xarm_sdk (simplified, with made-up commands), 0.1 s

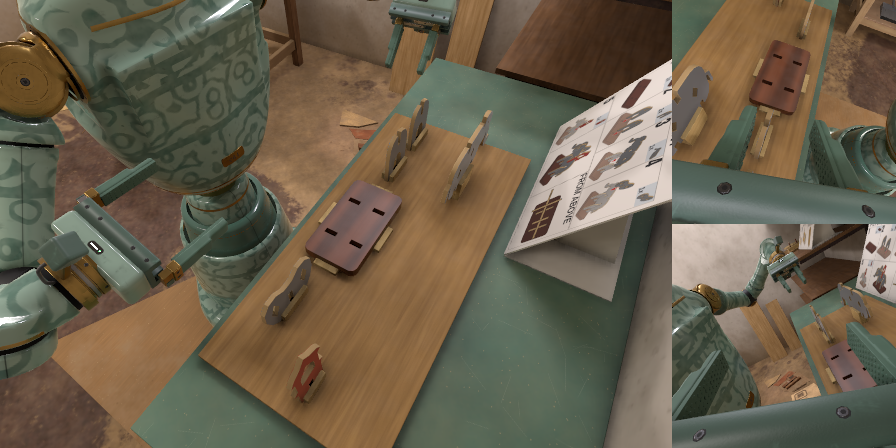R 412 -212 318, -9 99 -7, 96 7 -26, 110. L 398 274 247, 22 -75 -62, -96 -28 1, 50. Camera 771 -308 681, -42 41 -81, 75 66 -5
right.set_servo_cartesian([412.0, -212.0, 317.6, -105.2, -74.4, 19.6])
right.set_gripper_position(850)
left.set_servo_cartesian([398.2, 273.8, 247.1, 179.2, -51.6, -72.9])
left.set_gripper_position(388)

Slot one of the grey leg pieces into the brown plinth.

right.set_servo_cartesian([412.1, -212.1, 317.8, -105.1, -74.5, 19.6])
left.set_servo_cartesian([414.3, 247.6, 214.3, 180.7, -42.6, -76.5])
left.set_gripper_position(310)
